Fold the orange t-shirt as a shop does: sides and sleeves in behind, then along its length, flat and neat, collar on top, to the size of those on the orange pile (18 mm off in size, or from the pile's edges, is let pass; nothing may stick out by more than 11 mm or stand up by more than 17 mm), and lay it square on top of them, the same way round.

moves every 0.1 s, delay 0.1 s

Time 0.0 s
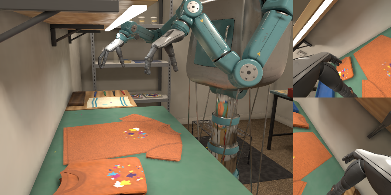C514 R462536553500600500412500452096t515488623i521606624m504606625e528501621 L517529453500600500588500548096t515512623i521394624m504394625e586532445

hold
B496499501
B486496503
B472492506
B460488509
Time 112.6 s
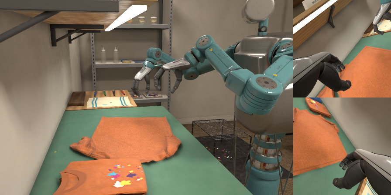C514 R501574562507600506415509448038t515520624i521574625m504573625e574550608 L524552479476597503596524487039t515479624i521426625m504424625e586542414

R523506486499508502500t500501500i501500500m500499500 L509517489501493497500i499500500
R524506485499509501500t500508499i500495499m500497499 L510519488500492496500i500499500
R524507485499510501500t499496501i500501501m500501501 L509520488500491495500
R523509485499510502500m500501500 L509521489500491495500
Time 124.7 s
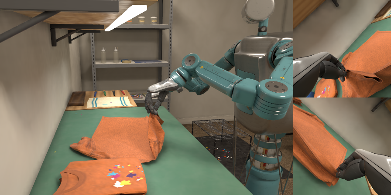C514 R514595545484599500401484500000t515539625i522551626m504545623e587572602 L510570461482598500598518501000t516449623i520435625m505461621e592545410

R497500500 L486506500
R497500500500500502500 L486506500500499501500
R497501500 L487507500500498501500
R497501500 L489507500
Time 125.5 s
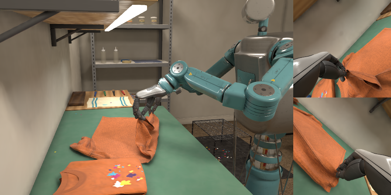C514 R511595545480598501402480501000t515539625i522551626m504545623e587572601 L499575462479598499598521505000t516449623i520435625m505461621e587548416

L499501500
hold
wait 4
L499500500
R499501500 L496501500
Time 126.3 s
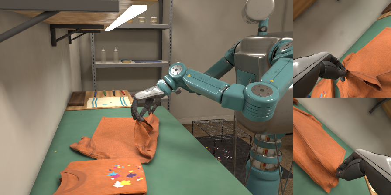C514 R510595545479598501402479501000t515539625i522551626m504545623e588572602 L498576462479598499598521506000t516449623i520435625m505461621e587548417

R498501500 L494503500
R498500500 L492505500500499500500
R498500500 L490506500
R497501500500500501500 L489507500
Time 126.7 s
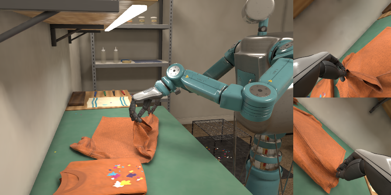C514 R510595545479598501402479501000t515539625i522551626m504545623e587572601 L495577462479598499598521506000t516449623i520435625m505461621e586549418

R497501500 L488508500499499501500
R497502500 L488508500
R497501500 L488508501500499501500
R497501500 L488509500
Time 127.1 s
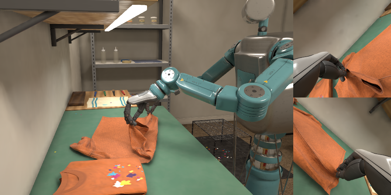C514 R509596545479598501402479501000t515539625i522551626m504545623e587572601 L490581462479598498597521507000t516449623i520435625m505461621e583550422

R496501500500500501500 L488510500
R496502501 L488510500500499501500
R497502501 L489510500
R497502500 L490511500e495499506
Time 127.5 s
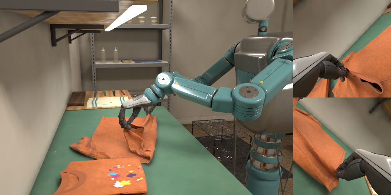C514 R507596545478597501403478501000t515539625i522551626m504545623e587572601 L485585462478597498597522508000t516449623i520435625m505461621e581551425

R496502500499500501500 L491510500
R496502500 L492510500
R497503501 L492510500500500501500
R497502500 L493510500
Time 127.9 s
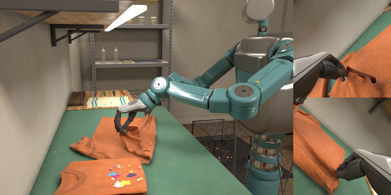C514 R505597546477597500403477501000t515539625i522551626m504545623e587572601 L481589462477597498597523509000t516449623i520435625m505461621e579551428

R497502500500500501500 L494509500
R497502500 L494509500
R498502500 L495508500500499501500
R498501500 L496507500
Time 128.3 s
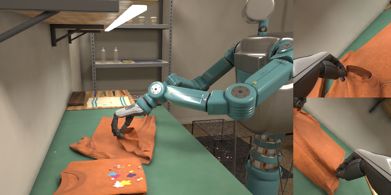C514 R504598546476597500403476501000t515539625i522551626m504545623e587572600 L478593462477597498597523509000t516449623i520435625m505461621e578552431

R498501500 L497505499
L499503500
hold
hold
